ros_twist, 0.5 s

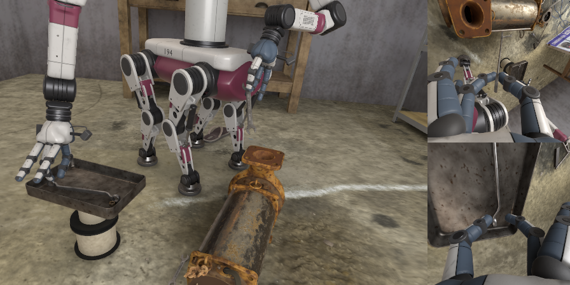R 117 -628 241, 21 -26 -94, 57 -75 33, 22, tips 0 -21 145, 23 102 129, 0 19 146, -23 100 131. L 365 -126 475, 2 -49 -87, 31 -82 47, 0, tips 0 6 143, 23 -78 145, 0 -10 146, -23 -77 145. Camera 851 -818 660, -61 68 -41, 72 69 7

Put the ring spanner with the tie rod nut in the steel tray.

right_twist: {linear: {x: 0.069, y: 0.010, z: 0.003}, angular: {x: -0.35, y: -0.25, z: 0.00}}
right_gripper: {position: 0.023}
right_thumb: {thumb_x: 0.000, thumb_y: 0.000, thumb_z: 0.000}
right_index: {index_x: 0.000, index_y: 0.000, index_z: 0.000}
right_middle: {middle_x: 0.000, middle_y: 0.000, middle_z: 0.000}
right_ring: {ring_x: 0.000, ring_y: 0.000, ring_z: 0.000}
left_twist: {linear: {x: 0.000, y: 0.000, z: 0.000}, angular: {x: 0.00, y: 0.00, z: 0.00}}
left_gripper: {position: 0.000}
left_thumb: {thumb_x: 0.000, thumb_y: 0.000, thumb_z: 0.000}
left_index: {index_x: 0.000, index_y: 0.000, index_z: 0.000}
left_middle: {middle_x: 0.000, middle_y: 0.000, middle_z: 0.000}
left_ring: {ring_x: 0.000, ring_y: 0.000, ring_z: 0.000}
